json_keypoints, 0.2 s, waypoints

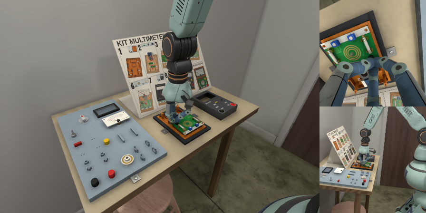R 422 -24 32, 0 0 -100, 68 73 0, 0, tips 0 -4 145, 5 4 147, -5 4 146. Camera 33 255 399, 73 -40 -55, -49 -87 -1
{"arm": {"points": [422.1, -23.2, 151.6, 415.1, -31.1, 31.7, 428.7, -16.4, 31.6], "thumb": [0.0, -3.7, 144.8], "index": [4.7, 4.5, 146.7], "middle": [-5.2, 4.3, 146.5]}}

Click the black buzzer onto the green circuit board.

{"arm": {"points": [422.8, -22.7, 162.6, 399.0, -48.6, 42.6, 446.6, 2.9, 42.6], "thumb": [0.0, 25.4, 122.7], "index": [-32.2, -18.8, 107.3], "middle": [30.8, -17.9, 108.0]}}
